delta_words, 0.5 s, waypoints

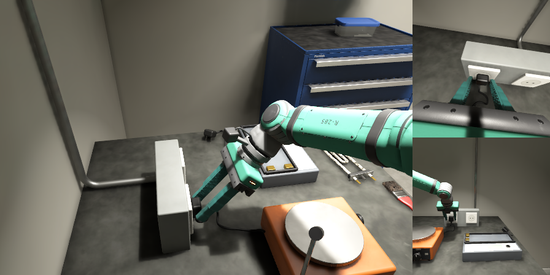R -13 521 480, -62 77 -11, -17 1 99, 52. Camera 603, 0 56 83, 100 0 0

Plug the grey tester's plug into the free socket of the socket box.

R right 28 up 38 away 32 tipaway 3 ccw 5 tipright 4
